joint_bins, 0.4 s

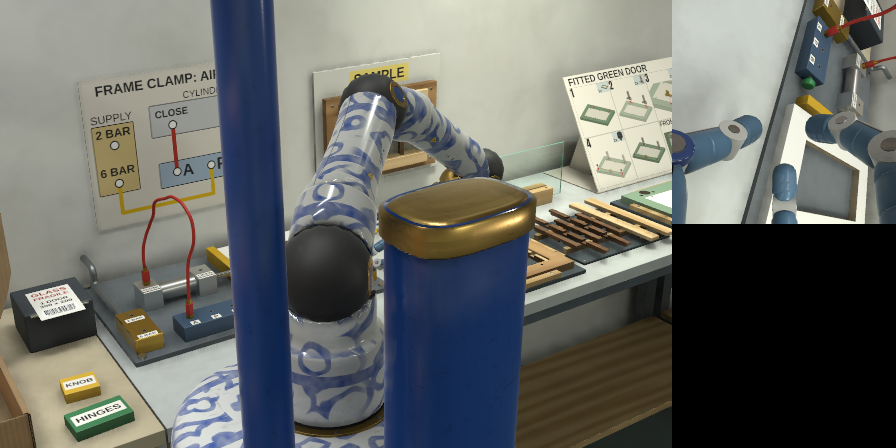R joints 43 66 -33 71 67 101 -91, 435 -325 941, 39 71 -58, 90 -17 40, 35, tips 0 -25 146, 22 12 147, -22 13 147. Torso joints 583. Base. Camera -710 501 1587, 77 -51 -38, -56 -82 -2

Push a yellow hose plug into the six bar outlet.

128 128 128 128 128 128 128 63 128 128 128 128 128 128 128 128 128 128 134 80 138
